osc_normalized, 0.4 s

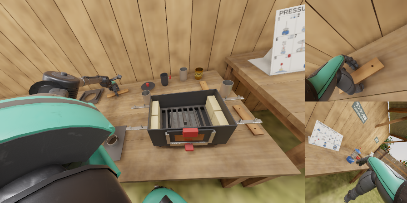R 479 -441 414, 46 1 -89, 89 0 46, 96, tips 16 -13 123, 24 106 124, 6 106 126, -10 40 66, -21 39 59. L 387 820 15, 2 0 -100, -52 -85 -1, 54, tips 15 -12 124, 24 -81 125, 6 -81 125, -10 -41 65, -22 -39 59. Base. Head 46 34. Camera 171 63 528, 41 59 -69, 69 -70 -18

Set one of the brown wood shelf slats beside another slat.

[0.000, 0.000, 0.000, 0.000, 0.000, 0.000, -1.00, 0.000, 0.000, 0.000, 0.000, 0.000, 0.000, 0.000, 0.000, 0.000, 0.000, 0.000, 0.000, 0.000, 0.000, 0.000, 0.000, 0.000, 0.000, 0.000, 0.000, 0.000, 0.15, -0.004, -0.044, 0.000, 0.000, 0.045, 0.000, 0.000, 0.044, 0.000, 0.000, 0.000, 0.000, 0.000, 0.000, 0.000, 0.000, 0.000, 0.000, 0.000, 0.000]
